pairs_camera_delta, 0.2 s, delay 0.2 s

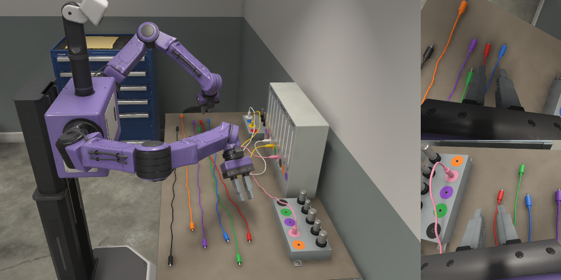R 113 181 1161, 27 94 -20, -92 19 -35, 23. L -20 -142 1721, -11 49 87, 95 -21 24, 20. Base. Camera 1684, 2 -87 -50

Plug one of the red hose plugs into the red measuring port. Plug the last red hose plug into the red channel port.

R: position x=-1 y=+63 z=-9 rotation rx=-1.1 ry=+11.2 rz=+6.9 | L: position x=-15 y=+33 z=+42 rotation rx=+11.4 ry=+0.6 rz=+9.5 | base forward=+0 left=+0 turn_left=+0.0
